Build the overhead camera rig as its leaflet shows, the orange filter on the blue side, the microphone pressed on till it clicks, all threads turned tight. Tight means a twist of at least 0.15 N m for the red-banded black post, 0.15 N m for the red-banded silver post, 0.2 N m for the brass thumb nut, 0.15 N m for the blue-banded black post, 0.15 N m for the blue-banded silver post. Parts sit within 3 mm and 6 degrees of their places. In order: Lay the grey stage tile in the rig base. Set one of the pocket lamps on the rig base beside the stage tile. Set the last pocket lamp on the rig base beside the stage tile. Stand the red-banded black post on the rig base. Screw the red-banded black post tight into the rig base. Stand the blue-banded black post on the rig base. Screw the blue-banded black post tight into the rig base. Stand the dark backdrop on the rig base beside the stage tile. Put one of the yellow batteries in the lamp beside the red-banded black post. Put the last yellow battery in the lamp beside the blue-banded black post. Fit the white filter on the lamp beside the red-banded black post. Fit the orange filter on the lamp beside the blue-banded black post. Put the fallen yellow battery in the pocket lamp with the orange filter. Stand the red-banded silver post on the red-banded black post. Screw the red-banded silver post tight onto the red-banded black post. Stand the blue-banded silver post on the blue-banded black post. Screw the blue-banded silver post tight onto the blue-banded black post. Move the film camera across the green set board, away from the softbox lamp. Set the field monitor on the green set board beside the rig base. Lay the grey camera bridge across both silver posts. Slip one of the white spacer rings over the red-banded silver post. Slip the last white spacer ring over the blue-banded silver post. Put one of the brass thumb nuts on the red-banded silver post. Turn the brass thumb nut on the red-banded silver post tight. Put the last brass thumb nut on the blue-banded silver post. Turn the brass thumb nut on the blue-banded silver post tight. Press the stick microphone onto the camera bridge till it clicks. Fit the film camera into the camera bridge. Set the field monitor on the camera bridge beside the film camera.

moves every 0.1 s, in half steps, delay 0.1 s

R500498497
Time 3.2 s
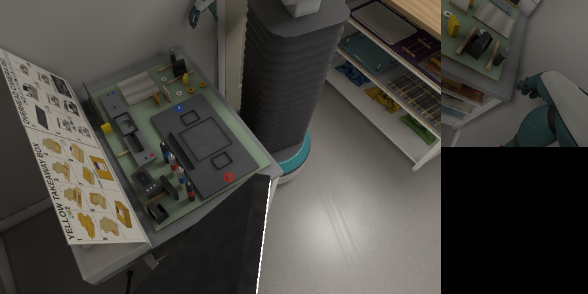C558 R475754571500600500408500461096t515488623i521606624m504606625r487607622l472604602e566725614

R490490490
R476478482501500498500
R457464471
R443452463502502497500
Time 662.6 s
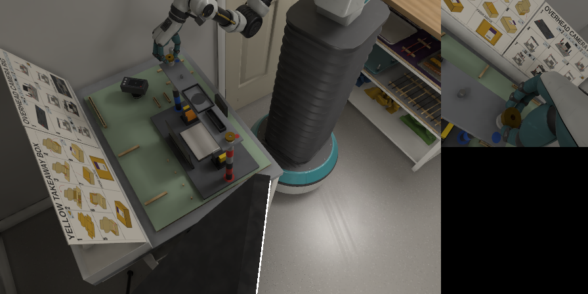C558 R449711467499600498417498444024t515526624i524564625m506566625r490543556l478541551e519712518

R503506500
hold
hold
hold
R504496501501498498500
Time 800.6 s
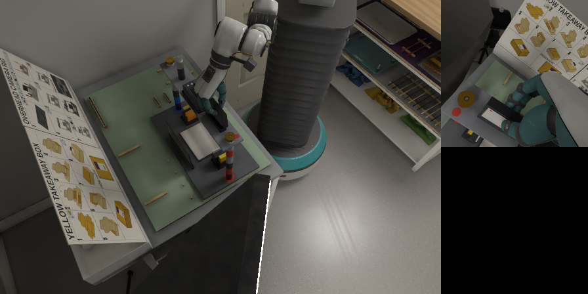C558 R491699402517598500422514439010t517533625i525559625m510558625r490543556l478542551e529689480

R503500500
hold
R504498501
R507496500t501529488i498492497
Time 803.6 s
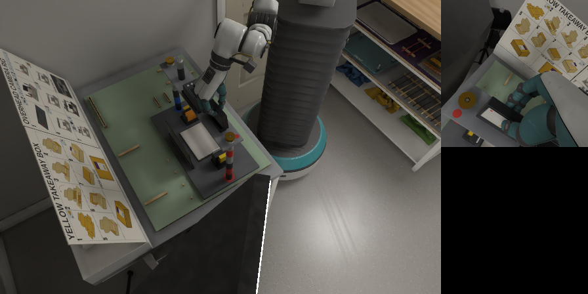C558 R491699401517598499422514439010t517533625i525559625m510558625r490543556l478542551e529689480

R503500502
hold
R503496500
R502494501
hold
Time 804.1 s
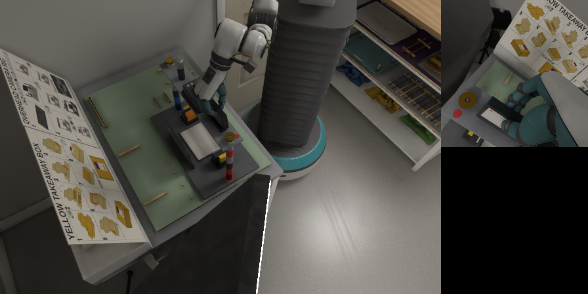C558 R491699401517598500422514439010t518533625i525559625m510558625r490543556l478542551e529688480

R498494503
R499494504
R501494506
R504498505
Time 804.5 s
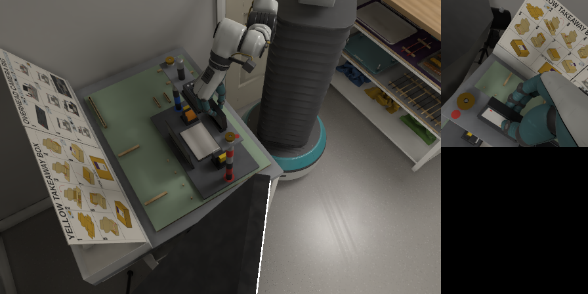C558 R490699401517598500422514439010t518533625i525559625m510558625r490543556l478542551e529688480

hold
R504498501t502529488i498492498
R506498499
R504498498
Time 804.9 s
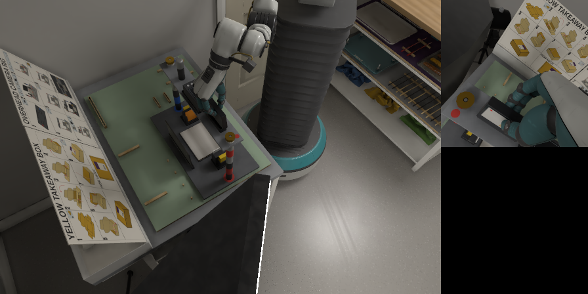C558 R491699401517598499422513439010t518534625i525560625m510558625r490543556l478542551e529689480

R504498498
R503496502
R502496507
hold
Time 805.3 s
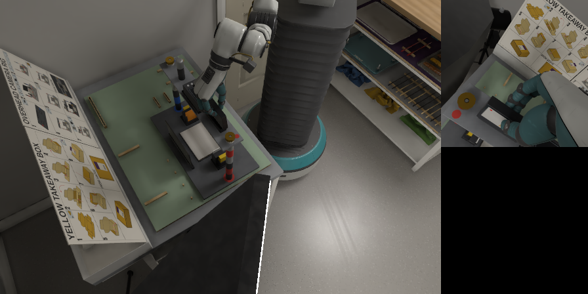C558 R491699401517598500422514439010t518534625i525560625m510558625r490543556l478542551e529688480

R500492507
R502492507
R504496505
R504500501
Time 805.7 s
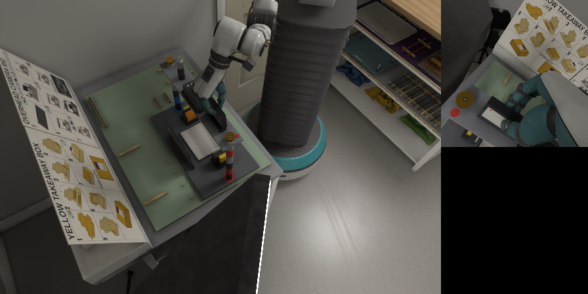C558 R490699402517598499422513439010t518534625i525560625m510558625r490543556l478542551e529689480

hold
hold
R506498499
R506496502
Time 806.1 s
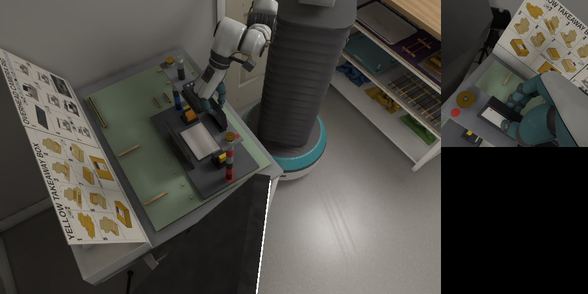C558 R491699402517598500422514439010t518534625i525560625m510558625r490543556l478542551e529689480

R508494503
R504494505
R505492504
hold
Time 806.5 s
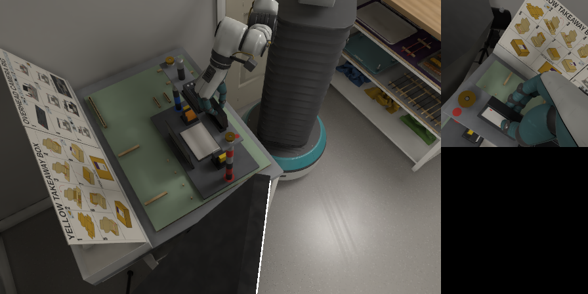C558 R491699402517598500422514439010t518534625i525560625m510558625r490543556l478542551e530689480

R503496502
hold
R502500504
R503500502
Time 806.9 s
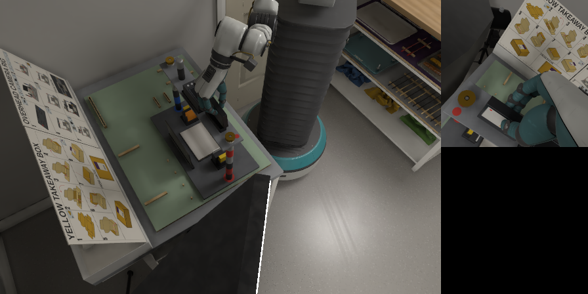C558 R491699402517598500422514439010t518534625i525560625m510558625r490543556l478542551e530689480

hold
R503498500
hold
R506496499
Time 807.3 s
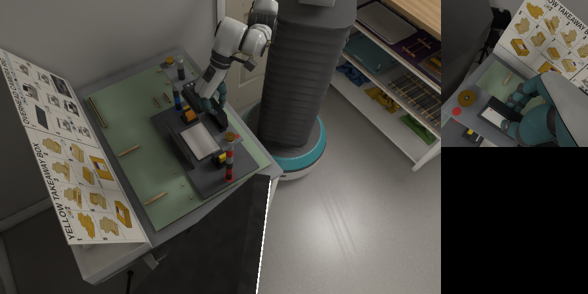C558 R491699402517598499422514439010t518534625i525560625m510558625r490543556l478542551e529689480

R507494498
R507494500
R504494501
hold
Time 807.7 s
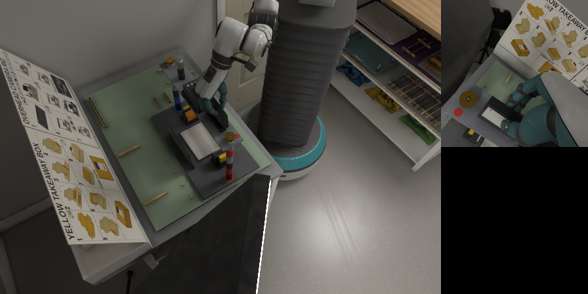C558 R492699402517598500422514439010t518534625i525560625m510558625r490543556l478542551e530689480

Rt500529488i498491497
hold
R503498502
R503500502
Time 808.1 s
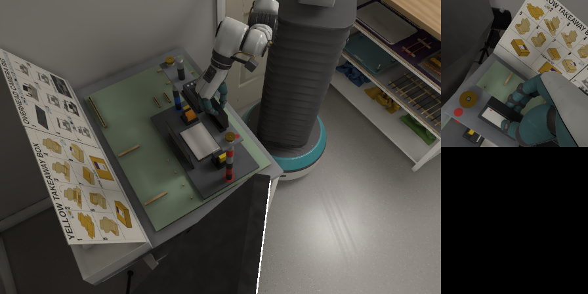C558 R492699401517598500422514439010t518534625i525560625m510558625r490543556l478542551e530689480

hold
R502500501
hold
R503498500
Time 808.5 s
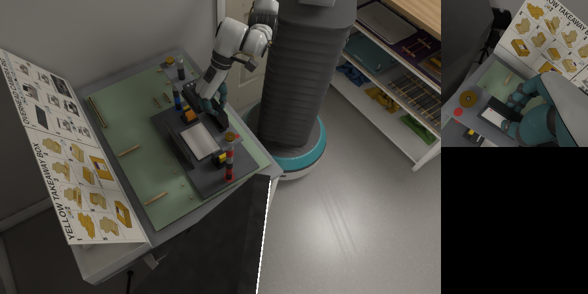C558 R492699402517598499422513439010t518533625i525560625m510558625r490543556l478542551e530689480

R503494500
hold
hold
R503498502
R503500502
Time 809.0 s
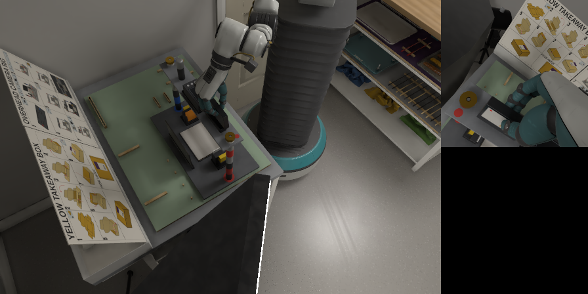C558 R492699401517598500422514439010t518534625i525560625m510558625r490543556l478542551e530689480

R503500502
hold
R503498500
R501496498
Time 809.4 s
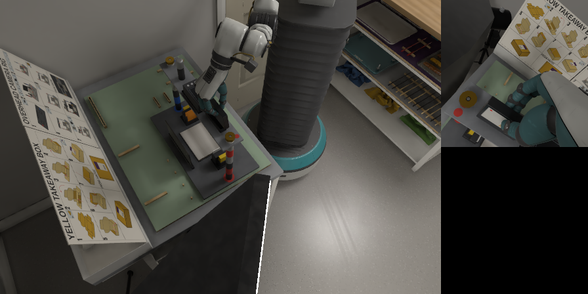C558 R492699401517598499422513439010t518533625i525560625m510558625r490543556l478542551e530689480

hold
hold
R503498502
R503500502
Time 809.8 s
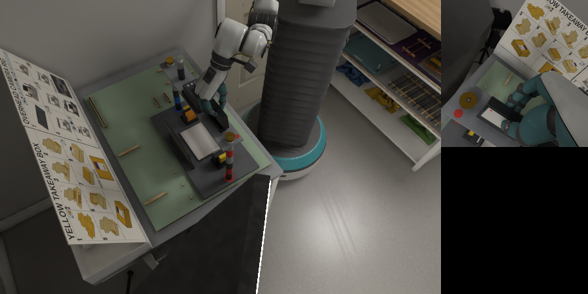C558 R491699401517598500422514439010t518534625i525560625m510558625r490543556l478542551e530688480

hold
R502496501
hold
hold
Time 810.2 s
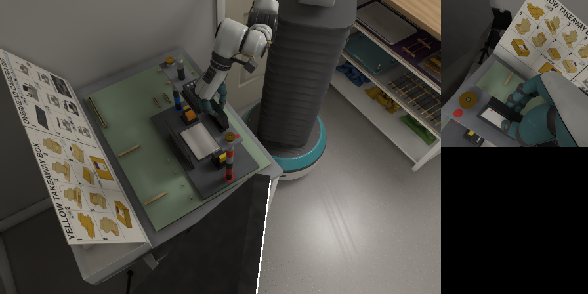C558 R491699401517598499422514439010t518533625i525560625m510558625r490543556l478542551e530688480

R502498501
hold
R503500502
R502500501
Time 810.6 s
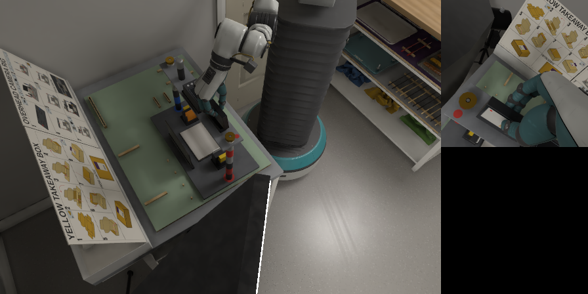C558 R491699401517598500422514439010t518534625i525560625m510558625r490543556l478542551e529688480

R499496502
R502496501
R503498502
hold
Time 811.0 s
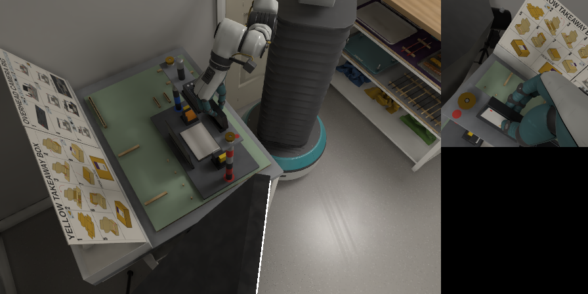C558 R491699401517598500422514439010t518534625i525560625m510558625r490543556l478542551e529688480

R503500502
hold
hold
R500496503
hold
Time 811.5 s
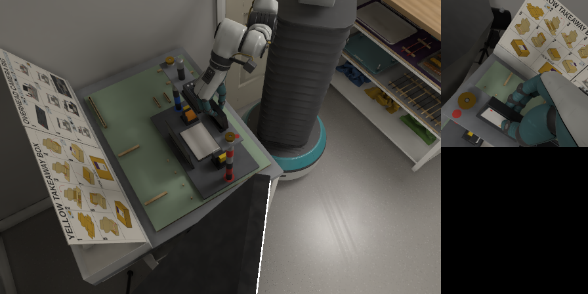C558 R491699401517598499422513439010t518534625i525559625m510558625r490543556l478542551e529688480

hold
R503498502
R503500502
hold
R502498504
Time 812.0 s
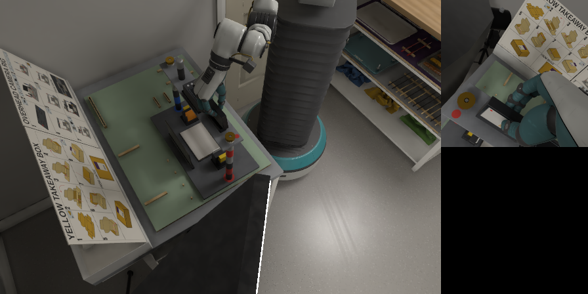C558 R491699401517598499422513439010t518534625i525559625m510558625r490543556l478542551e529689480

R502496504503500500500
hold
R502498501
hold
R503500502
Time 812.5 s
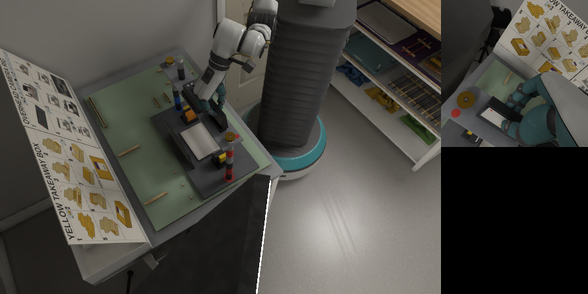C558 R490699401518598500422514439010t518534625i525560625m510558625r490543556l478542551e529688480

hold
R505496504
hold
R503498502
hold
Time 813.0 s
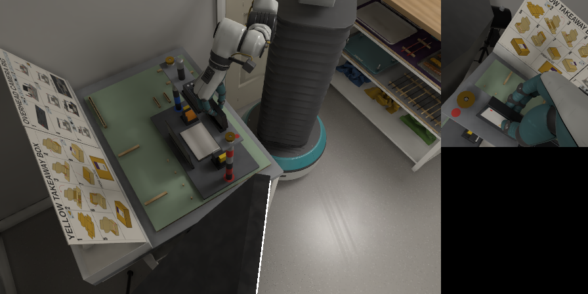C558 R491699402518598500422514439010t518534625i525560625m510558625r490543556l478542551e529688480

R503500502
hold
R502500504
R505498504
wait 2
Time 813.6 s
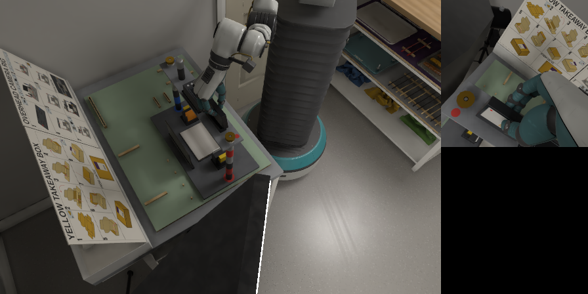C558 R491699402518598500422514439010t518534625i525560625m510558625r490543556l478542551e529689480

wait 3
R505496504
R506494505
R506494505
R506492502
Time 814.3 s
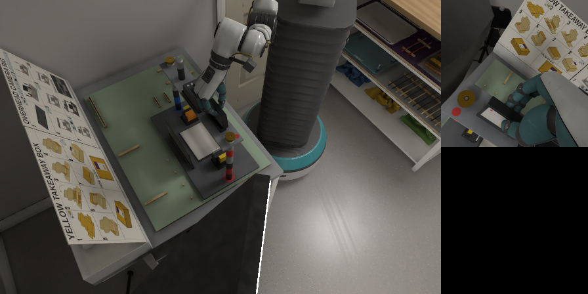C558 R491699402518598500422514439010t518534625i525560625m510558625r490543556l478542551e529689480

R506492499
R504494501
hold
hold
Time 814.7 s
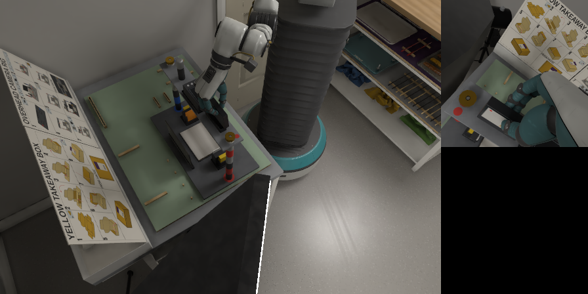C558 R492699402518598500422514439010t518534625i525560625m510558625r490543556l478542551e530688480

hold
hold
R503494502
R502492501
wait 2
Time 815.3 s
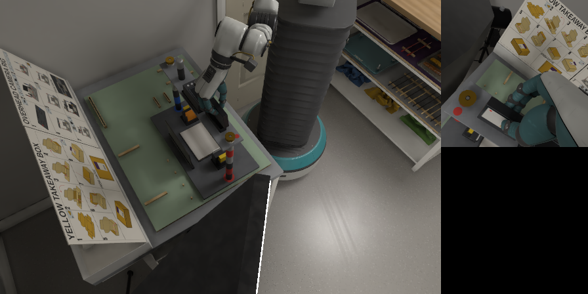C558 R491698402518598501422514439010t518534625i525560625m510558625r490543556l478542551e530688480

R503496502
hold
hold
hold
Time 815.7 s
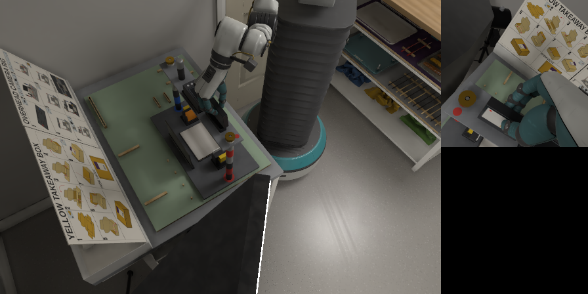C558 R491698402518598501422514439010t518534625i525560625m510558625r490543556l478542551e529688480

hold
hold
hold
hold
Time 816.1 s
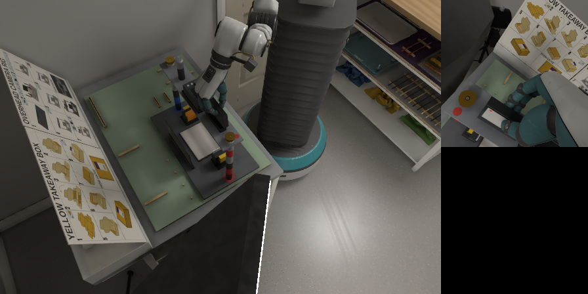C558 R491698402518598501422514439010t518534625i525560625m510558625r490543556l478542551e530688480

hold
hold
hold
hold
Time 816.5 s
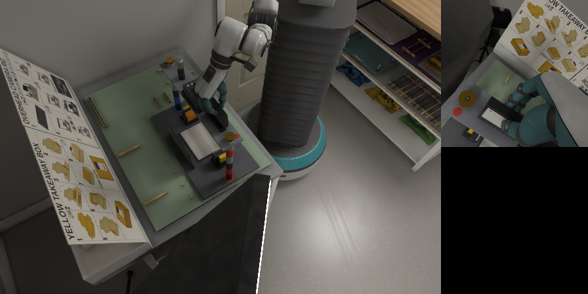C558 R491698402518598501422514439010t518534625i525560625m510558625r490543556l478542551e530688480

hold
hold
hold
Rt502528489
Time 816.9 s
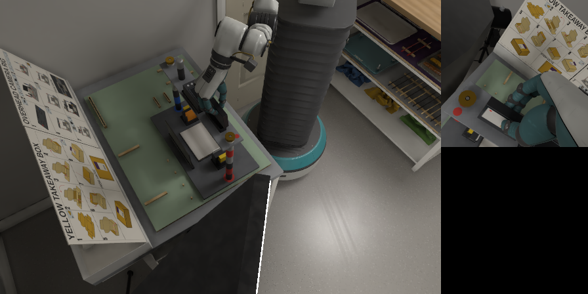C558 R491698402518598501422514439010t518534625i525560625m510558625r490543556l478542551e530688480

R503496502497500500500
R502494504494500501500
R499494504492500501500
R498494506492502501500
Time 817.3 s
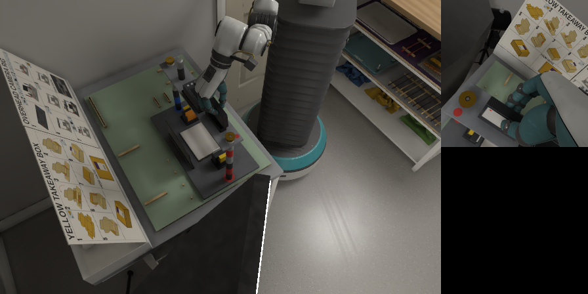C558 R491698402517598498422513439010t518533625i525560625m510558625r490543556l478542551e530689480

R498496506492502501500
R499496504492500501500
R500494503493500502500
hold
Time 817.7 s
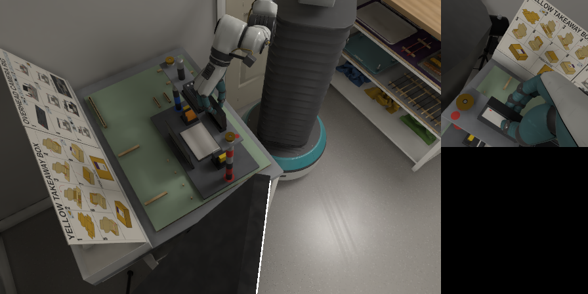C558 R490698402517598492421509439010t518533625i525560625m510558625r490543556l478542551e529692482

hold
hold
R506494505499500504500
R509494504499500512500
R512494504500498517500
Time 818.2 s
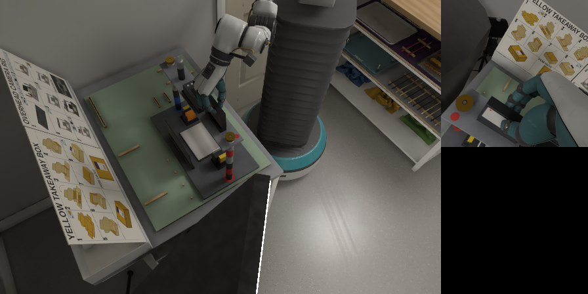C558 R490698402515598491421507439010t518533625i525560625m510558625r490543556l478542551e530693482

R513492502500498517500
R515492504500498517500t500528488
R512494504501498516500
R509498504500498513500
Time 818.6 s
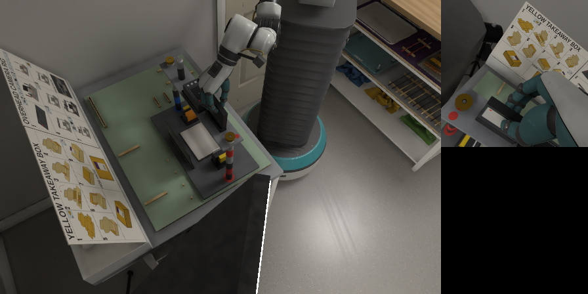C558 R492697403504600491421498438010t518533625i525560625m510558625r490543556l478542551e534696483

R505500504500500507500
R503502502
R504504501
R506502502
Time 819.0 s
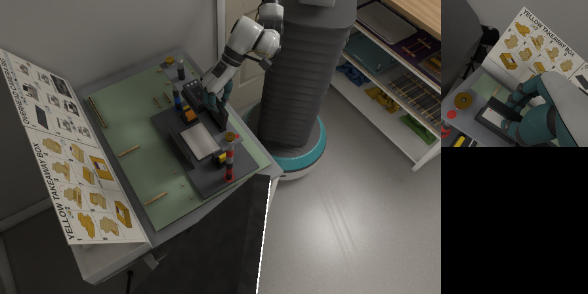C558 R493698403498600491422493438010t518533625i525560625m510558625r490543556l478542551e537697483

R508502503
R503500502504500495500
R498500499506500492500
R494498495508500489500
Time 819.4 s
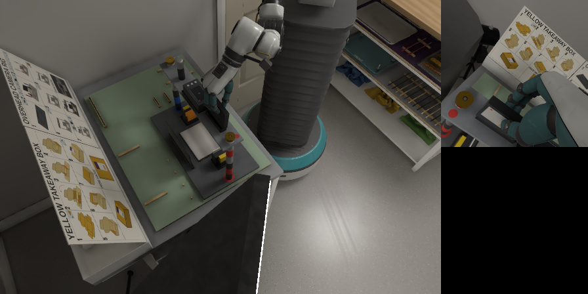C558 R493699403499600492422494438010t518534625i525560625m510558625r490543556l478542551e537697483

R492500494510502487500
R494500495510502487500
R495500496507500488500
R498502496
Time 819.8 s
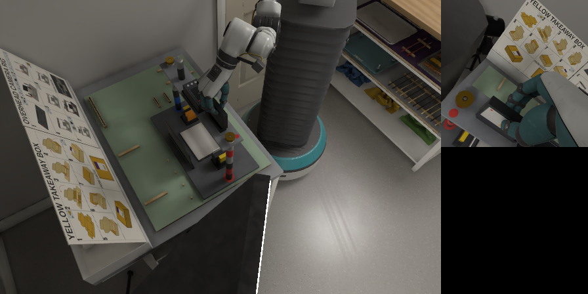C558 R492699402508600498421505438010t518533625i525559625m510558625r490543556l478542551e533692481

R501502496502500497500
R503496502500500500500
hold
hold
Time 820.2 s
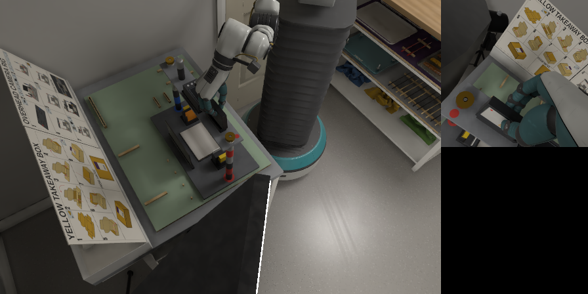C558 R491699402512599499422509438010t518533625i525559625m510558625r490543556l478542551e531690480

hold
hold
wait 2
R503492502
R503488502
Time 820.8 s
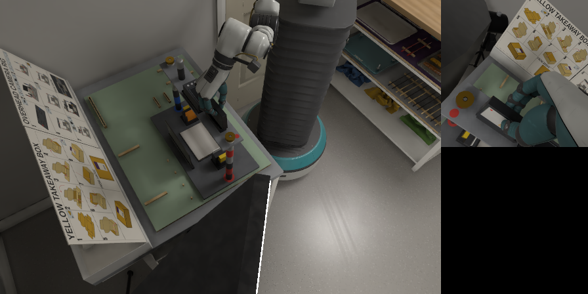C558 R491699402512599499422508438010t518533625i525559625m510558625r490543556l478542551e531691480

hold
hold
hold
hold
hold
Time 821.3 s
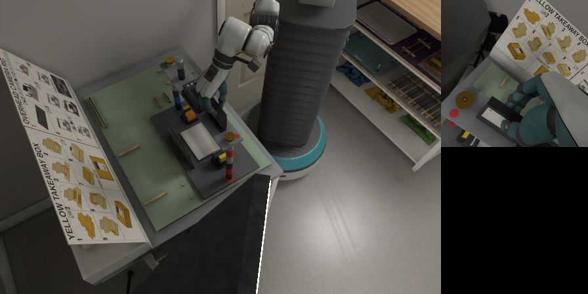C558 R491698402512599499422509438010t518533625i525560625m510558625r490543556l478542551e531690480

R500494503498500499500
R500494503495500496500
R499494504495500494500
R501494506493500492500
R498494506495500494500
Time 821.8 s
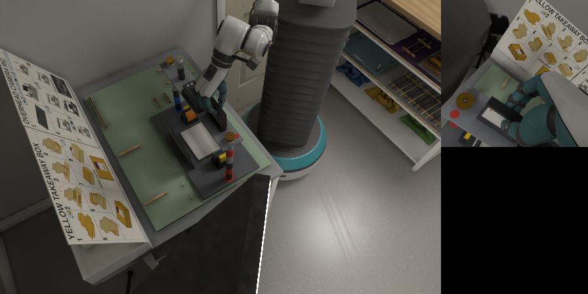C558 R491698402514599497422509438010t518533625i525560625m510558625r490543556l478542551e530691481

R498494506494500495500
hold
hold
hold
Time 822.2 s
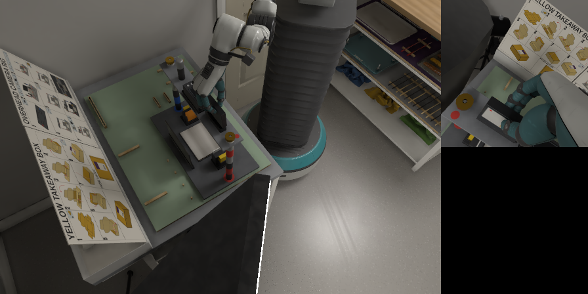C558 R490698402517598493422509438010t518533625i525560625m510558625r490543556l478542551e528692482

R506496502
R508494503501500506500
R511494506499500512500
R512494504498500516500
R515496504500500517500
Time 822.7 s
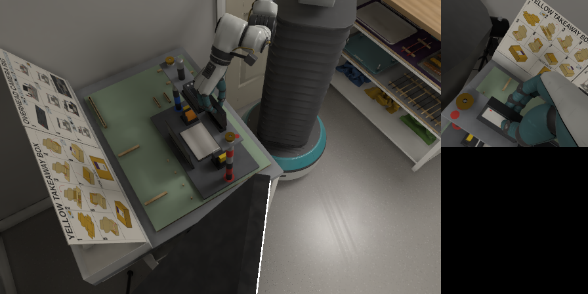C558 R491697403514599493422507438010t518533625i525560625m510558625r490543556l478542551e530693482

R513494502500500517500
R512494504498500516500
R508498503
R506502502499500504500
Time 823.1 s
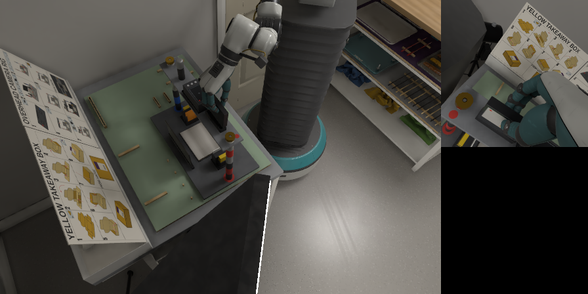C558 R492697403503600492422497438010t518533625i525560625m510558625r490543556l478542551e535696482

R503502502
R503504502
R505500504
R505500504
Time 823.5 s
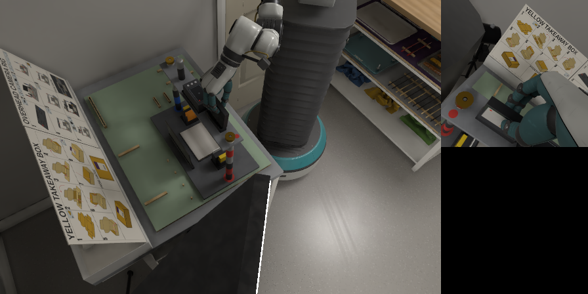C558 R493698403501600492422496438010t518533625i525560625m510558625r490543556l478542551e536697483

R503500500504502495500
R498500496507502490500
R494500495510500487500
R494500495510500487500
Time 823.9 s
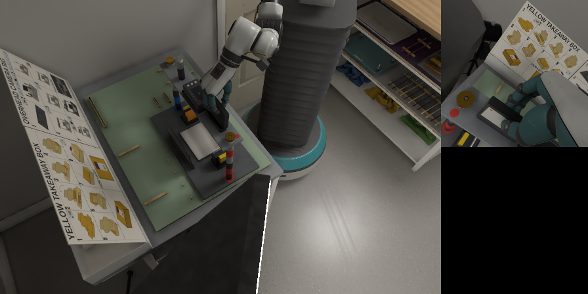C558 R493699403504600494421499438010t518533625i525560625m510558625r490543556l478542551e535695482

R495500496507500488500
R505496504498500503500
hold
hold
